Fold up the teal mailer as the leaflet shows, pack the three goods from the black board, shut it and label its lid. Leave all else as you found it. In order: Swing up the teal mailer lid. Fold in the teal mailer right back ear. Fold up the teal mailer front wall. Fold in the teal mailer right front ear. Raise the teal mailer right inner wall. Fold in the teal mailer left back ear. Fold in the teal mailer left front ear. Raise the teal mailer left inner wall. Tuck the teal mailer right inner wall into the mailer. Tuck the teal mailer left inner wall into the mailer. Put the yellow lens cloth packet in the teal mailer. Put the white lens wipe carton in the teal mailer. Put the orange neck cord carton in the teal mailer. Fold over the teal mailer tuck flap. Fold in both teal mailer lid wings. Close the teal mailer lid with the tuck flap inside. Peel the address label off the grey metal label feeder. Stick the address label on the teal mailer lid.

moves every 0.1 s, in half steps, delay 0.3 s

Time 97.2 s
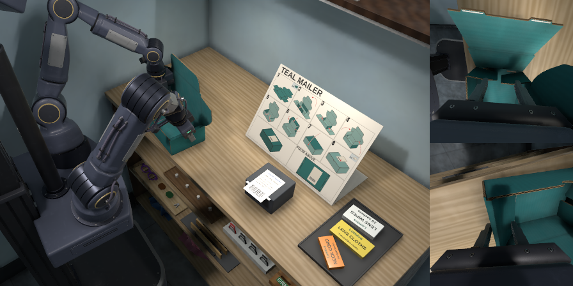C545 R475750514527591533445486582043e456642439 L445742552501600500582499557059e379641548

R509506499501502477500
R504502499502500492493
R505500494
R504498495500500500493
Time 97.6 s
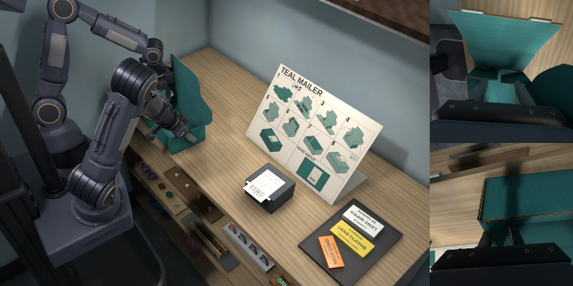C545 R477752514547582532444500583032e449641449 L445742553501600500582499557058e379641548

R507498493
R505496494502500499493
R506496491
R504496495500502500495
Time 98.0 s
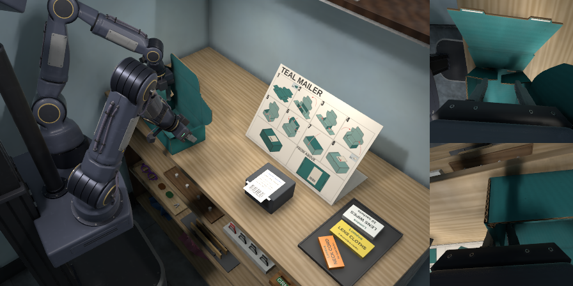C545 R478752513547582532444500583019e449641448 L445742553501600500582499557058e379641548

R502496496
R501496497500500500497
R501498497
hold
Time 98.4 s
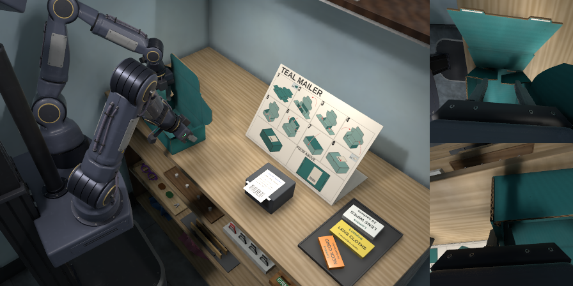C545 R479752512548582532444500583009e449640447 L445742553501600500582499558058e379641548

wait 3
R499510498
R497522499
R497528499
R497538499
